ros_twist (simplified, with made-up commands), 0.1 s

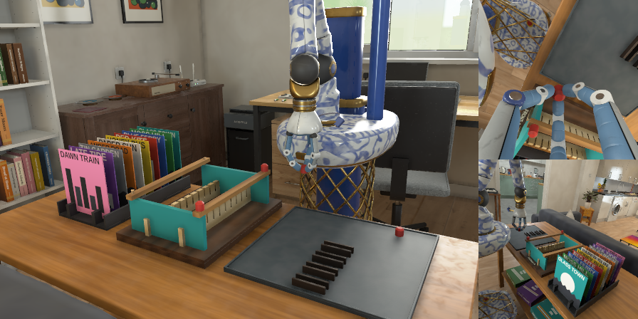R 319 77 152, 0 1 -100, 100 1 0, 14, tips 0 -15 146, 14 8 146, -13 8 146. Base. Camera 1284 512 502, -79 -53 -30, -54 84 -4

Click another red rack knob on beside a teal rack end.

twist: {linear: {x: 0.008, y: -0.229, z: 0.042}, angular: {x: 0.00, y: 0.00, z: 0.00}}
gripper: {position: 0.001}
thumb: {thumb_x: 0.000, thumb_y: 0.000, thumb_z: 0.000}
index: {index_x: 0.000, index_y: 0.000, index_z: 0.000}
middle: {middle_x: 0.000, middle_y: 0.000, middle_z: 0.000}
cmd_vel: {linear: {x: 0.000, y: 0.000}, angular: {z: 0.00}}
